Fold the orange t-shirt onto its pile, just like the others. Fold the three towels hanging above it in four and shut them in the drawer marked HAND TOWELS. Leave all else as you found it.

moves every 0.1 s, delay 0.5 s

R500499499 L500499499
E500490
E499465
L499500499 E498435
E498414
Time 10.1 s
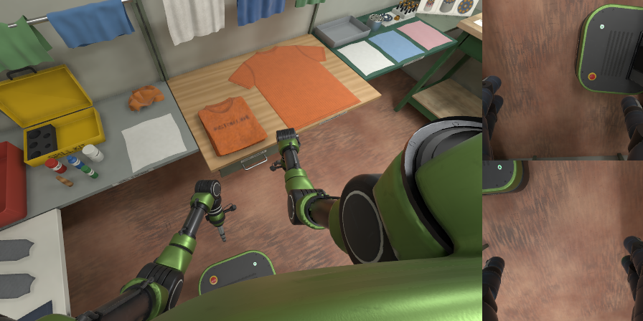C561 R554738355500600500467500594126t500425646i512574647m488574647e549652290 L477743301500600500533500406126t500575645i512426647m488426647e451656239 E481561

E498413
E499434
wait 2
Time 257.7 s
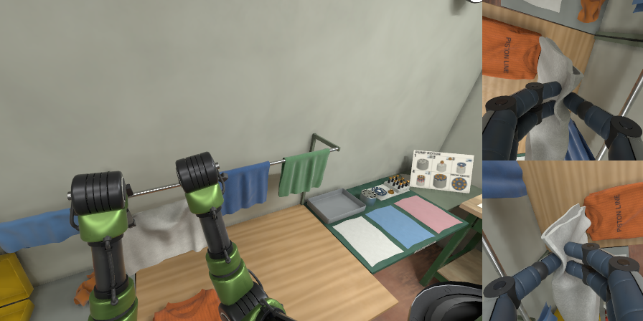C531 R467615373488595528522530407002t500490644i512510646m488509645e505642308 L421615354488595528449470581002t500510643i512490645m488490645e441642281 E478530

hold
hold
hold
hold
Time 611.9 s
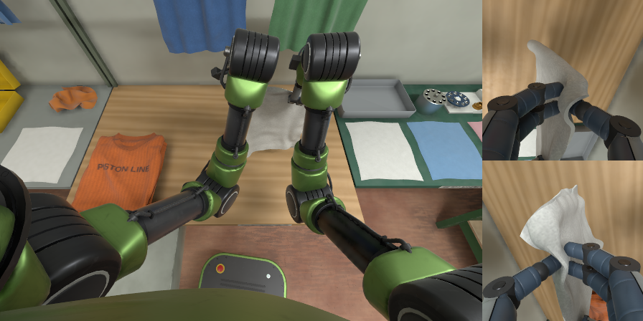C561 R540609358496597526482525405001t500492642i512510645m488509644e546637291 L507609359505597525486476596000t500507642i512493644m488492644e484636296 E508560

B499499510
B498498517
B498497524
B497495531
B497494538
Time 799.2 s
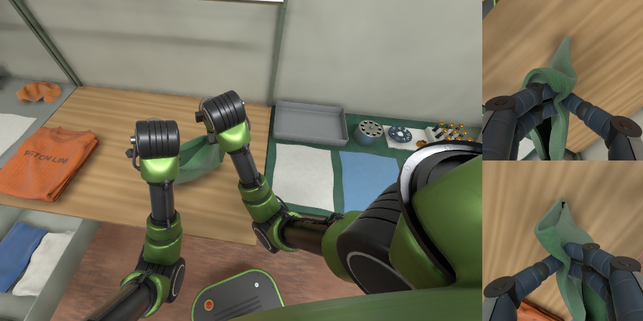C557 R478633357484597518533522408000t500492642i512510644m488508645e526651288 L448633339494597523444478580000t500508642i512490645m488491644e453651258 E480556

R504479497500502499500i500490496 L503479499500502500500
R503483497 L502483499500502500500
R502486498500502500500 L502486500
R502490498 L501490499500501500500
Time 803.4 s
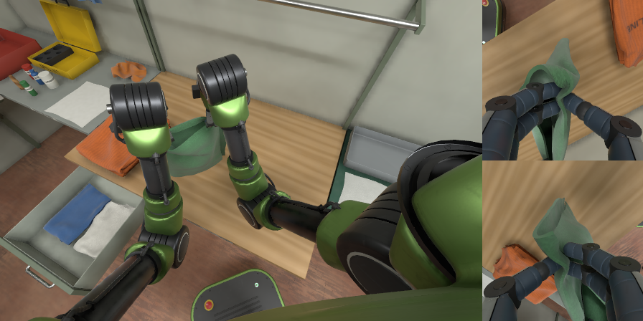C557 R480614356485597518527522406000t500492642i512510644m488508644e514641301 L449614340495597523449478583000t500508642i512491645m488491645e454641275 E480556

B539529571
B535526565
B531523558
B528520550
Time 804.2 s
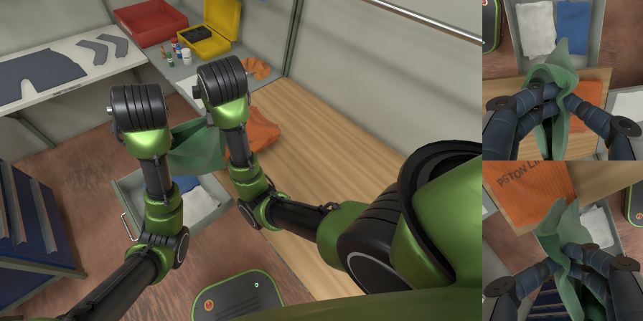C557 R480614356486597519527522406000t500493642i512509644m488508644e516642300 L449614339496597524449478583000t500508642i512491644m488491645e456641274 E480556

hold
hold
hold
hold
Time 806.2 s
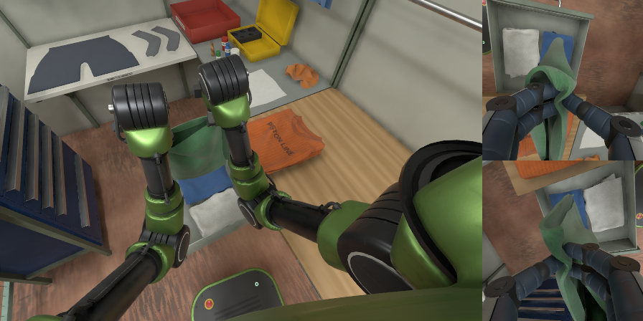C557 R481614356485597519527522406000t500493642i512509644m488508644e516642300 L450614340496597524450477583000t500508642i512491644m488491645e455641275 E480556

hold
hold
hold
hold
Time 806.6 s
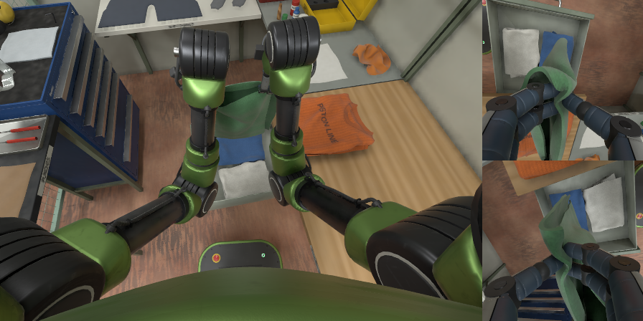C565 R523611358492597523495522403000t500493642i512509644m488508644e538639294 L489611353504597524479477595000t500508642i512491644m488491645e473638289 E499564

hold
hold
hold
hold
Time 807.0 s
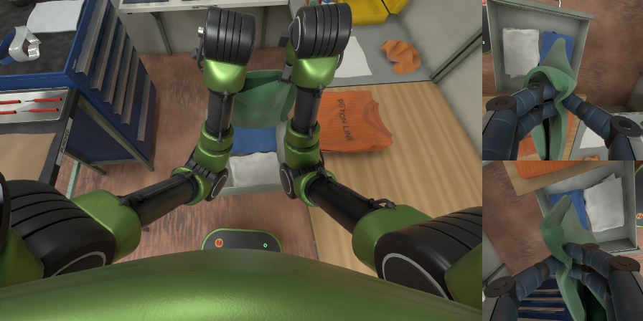C566 R532610357494597523489522403000t500493642i512509644m488508644e543638292 L497610354505597524486477596000t500508642i512491644m488491645e477637292 E503566

hold
hold
R500501499 L500501499
R500502498 L500502499
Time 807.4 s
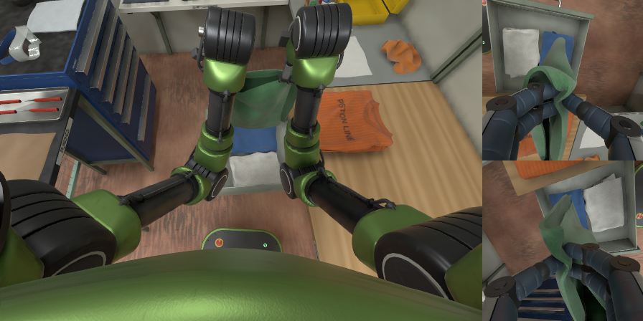C567 R532610357494597523489522403000t500493642i512509644m488508644e543638292 L498610354505597524486477596000t500508642i512491644m488491645e477637292 E503566

R500505498499500500500 L500505498499500500500
R500507497 L500507497
R500511497498500500500 L500511497498500500500
R500514497498500500500 L500514497498500499500
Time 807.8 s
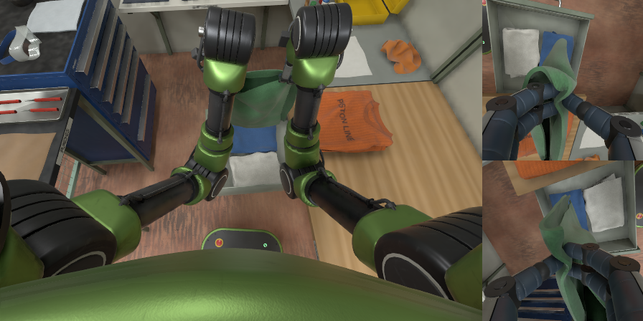C567 R532610357494597523489522403000t500493642i512509644m488508644e543638292 L498610354505597524486477596000t500508642i512491644m488491645e477637292 E503566

R500517496497500500500 L500517497498500499500
R500520496497500501500 L500520496497500499500
R500523496497500501500 L500523496497500500500
R500526496497500501500 L500526496496500500500
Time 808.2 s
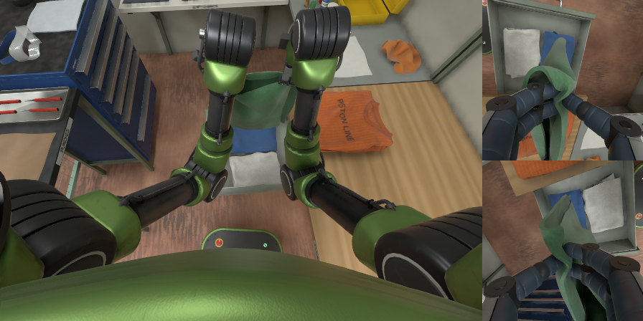C567 R532612357494597522488522403000t500493642i512509644m488508644e543639291 L498612354505597523486478597000t500508642i512491644m488491645e477638291 E503566

R500527496497501500500 L500527497496500499500
R500528496497501500500 L500528497496500499500
R500528497497500500500 L500528497497501499500i500510496
R500528497497500501500 L500528497497500499500
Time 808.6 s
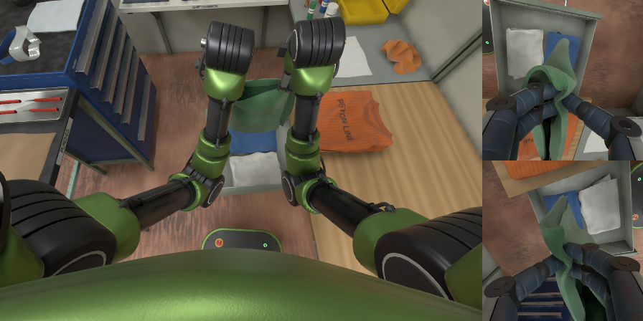C567 R533618356494598519488518402000t500493642i512509644m488508644e545642287 L498618353506598520486481597000t500508642i512491644m488491645e474641287 E503566

R501527497497500501500 L500528497
R501528497497500500500 L501527498498500500500
R501527498498500500500 L500527498498500500500
R500527499498500500500 L500526499498500500500
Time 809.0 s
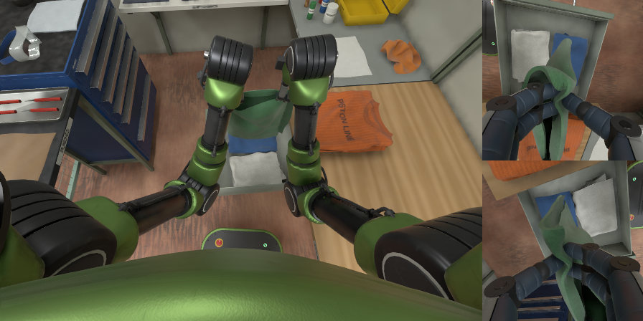C567 R533628355493599515487514402000t500493642i512509644m488508644e546646280 L498628352507599515486486598000t500508642i512491645m488491645e471645283 E503566

R500526499 L500526499498500499500
R500525499499500500500 L500526499
R500525498 L500526499
R500525499 L499525499499500500500
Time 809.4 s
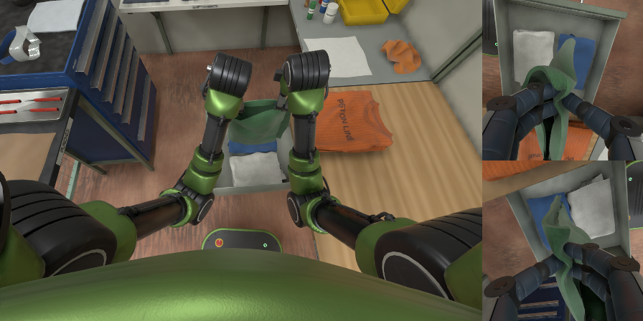C567 R533637354492599512487511401000t500493642i512509644m488508644e549649274 L498637352507599512486489598000t500508642i512491645m488491645e467648277 E503566

R500525499 L499525499
R499525502500500500500 L499525501
R499525508 L500524507
R499524515 L499524515
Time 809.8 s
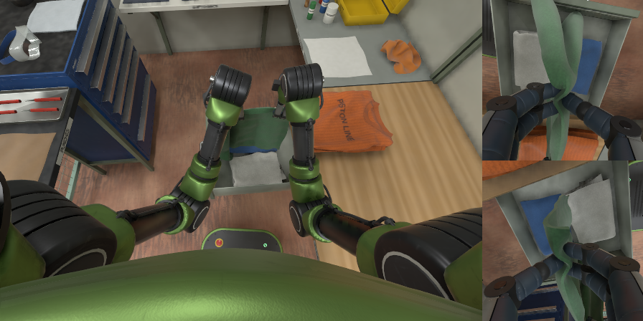C567 R533648354492599509488508401000t500493642i512509644m488508644e550651268 L498648352508599509486492599000t500508642i512491645m488491645e464650273 E503566

R499523522 L498523522
R498522526 L498523527
R498521527 L498521527
R498520526 L498520526
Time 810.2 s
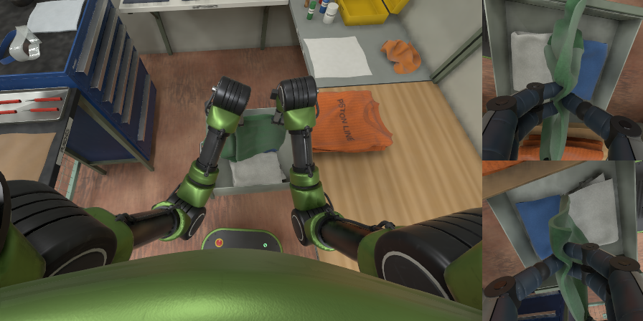C566 R533657354492599508487507401000t500493642i512509644m488508644e552653263 L498657352508599508486493599000t500508642i512491645m488491645e461652268 E503566

R498518526 L498518525
R498517525 L498518525
R498517525 L498517526502500500500
R498517525 L498517526
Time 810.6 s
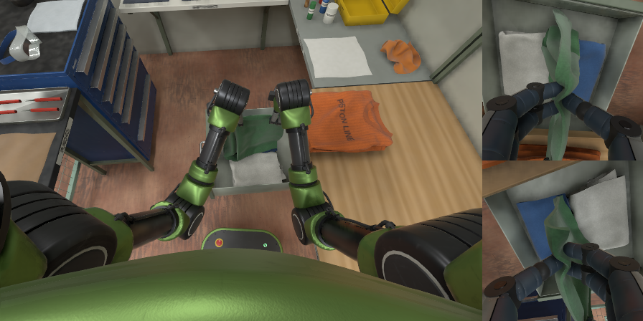C566 R533666361493599508488507401000t500493642i512509644m488508644e551652265 L498666359508599508486494599000t500508642i512491645m488491645e461652269 E503566

R498517526502500500500 L498516526
R499517525 L498517524
R499518524 L498518523502500500500
R499519522 L498519522
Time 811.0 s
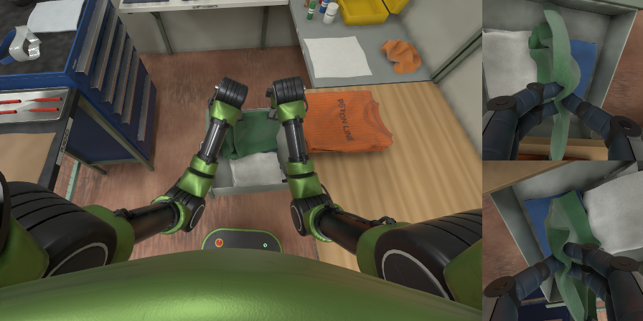C567 R532673371492599508488507401000t500493642i512509644m488508644e551650270 L497673369508599508486494599000t500508642i512491645m488491645e461650274 E503566

R498520520502500500500 L498520521
R498520519 L499520519
R498519517 L499520516501500500500
R499518515 L499518515
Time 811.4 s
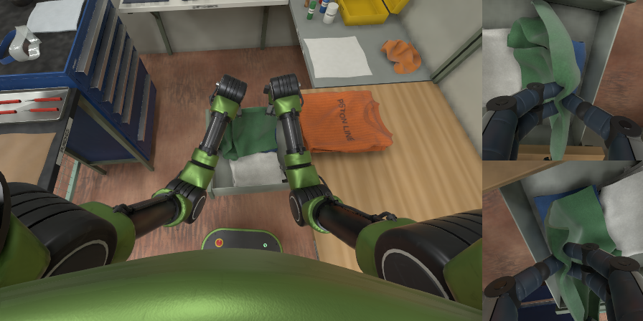C567 R531679380493599509488508401000t500493642i512509644m488508644e550648276 L497679378507599509487493599000t500508642i512491645m488491645e462648279 E503566

R499516512 L499516512502500500500
R499514509502500500500 L499513510
R499511507 L499511507
R499508506 L499508506
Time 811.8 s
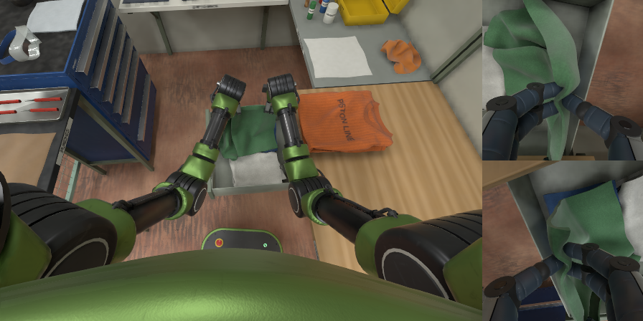C567 R531686387493599510488509401000t500493642i512509644m488508644e549645281 L496686385507599510487491599000t500508642i512491645m488491645e463646283 E503566

R500505504 L500506503
R500503502 L500503502
hold
R500500499 L500500500
